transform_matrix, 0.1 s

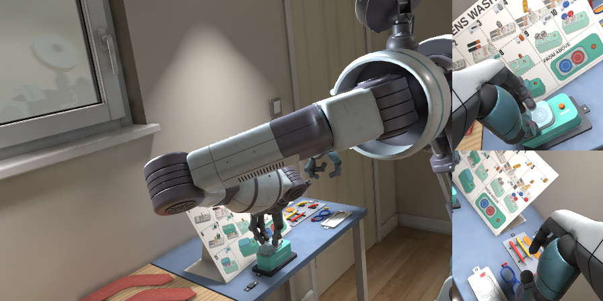R 502 -281 180, 0 0 -100, 86 50 0, 21, tips 24 29 133, 25 86 135, 9 54 92. L 484 112 99, 2 -1 -100, -100 -2 -2, 22, tips 21 -35 153, 33 -78 153, 9 -79 153. Base. Camera -361 1078 740, 69 -68 -24, -72 -68 -14
right matrix: -0.504 0.864 -0.001 0.502 0.864 0.504 -0.001 -0.281 0.000 -0.001 -1.000 0.180; gripper: 0.021; thumb: 0.024 0.029 0.133; index: 0.025 0.086 0.135; middle: 0.009 0.054 0.092
left matrix: 0.022 -0.999 0.024 0.484 -1.000 -0.022 -0.005 0.112 0.006 -0.023 -1.000 0.099; gripper: 0.022; thumb: 0.021 -0.035 0.153; index: 0.033 -0.078 0.153; middle: 0.009 -0.079 0.153
base: 0.000 0.000 0.000

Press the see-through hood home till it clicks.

right matrix: -0.504 0.864 -0.001 0.504 0.864 0.504 -0.001 -0.281 0.000 -0.001 -1.000 0.180; gripper: 0.020; middle: 0.009 0.054 0.093
left matrix: 0.022 -1.000 0.015 0.484 -1.000 -0.022 -0.003 0.112 0.004 -0.015 -1.000 0.094; gripper: 0.028; thumb: 0.022 -0.036 0.153; index: 0.035 -0.086 0.156; middle: 0.009 -0.084 0.156
